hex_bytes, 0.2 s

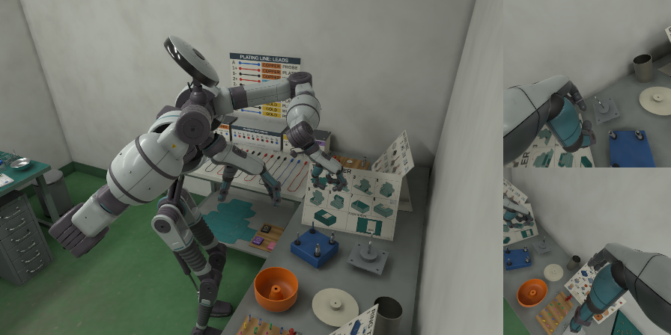R -28 553 789, 1 100 0, 99 -1 -10, 119, tips 21 -14 152, 30 130 154, 6 130 155. L 280 802 1177, 6 100 -5, -92 8 38, 13, tips 24 -35 133, 26 -82 135, 9 -54 93. Base. Camera 1127, -2 51 86, 100 3 0

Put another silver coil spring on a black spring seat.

8008008008008008000008008008008008008008008008005937D681A7F27FB7BCE3C800800800800800800800800800800800800
